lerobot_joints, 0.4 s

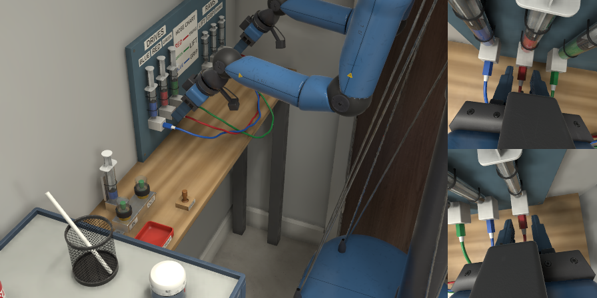R joints 5 2 92 5 -58 -8, 584 -242 113, 60 3 -80, 4 -100 0, 32. L joints -10 2 91 -7 -56 12, 582 149 112, 62 0 -79, -1 -100 0, 32. Torso joints 802. Base. Camera -79 1339 976, 33 -74 -59, -91 -41 -1
{"right_j1.pos": 4.9, "right_j2.pos": 2.4, "right_j3.pos": 91.9, "right_j4.pos": 5.2, "right_j5.pos": -57.8, "right_j6.pos": -8.4, "right_grip.pos": 34, "left_j1.pos": -10.2, "left_j2.pos": 2.1, "left_j3.pos": 91.4, "left_j4.pos": -7.4, "left_j5.pos": -56.0, "left_j6.pos": 12.0, "left_grip.pos": 34, "t1.pos": 802.4, "forward.pos": 0.0, "left.pos": 0.0, "turn_left.pos": 0.0}

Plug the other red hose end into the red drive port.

{"right_j1.pos": 5.1, "right_j2.pos": 1.0, "right_j3.pos": 95.2, "right_j4.pos": 5.2, "right_j5.pos": -59.8, "right_j6.pos": -8.5, "right_grip.pos": 34, "left_j1.pos": -10.4, "left_j2.pos": 0.3, "left_j3.pos": 95.5, "left_j4.pos": -7.3, "left_j5.pos": -58.4, "left_j6.pos": 11.9, "left_grip.pos": 34, "t1.pos": 802.4, "forward.pos": -0.1, "left.pos": 0.0, "turn_left.pos": 0.0}
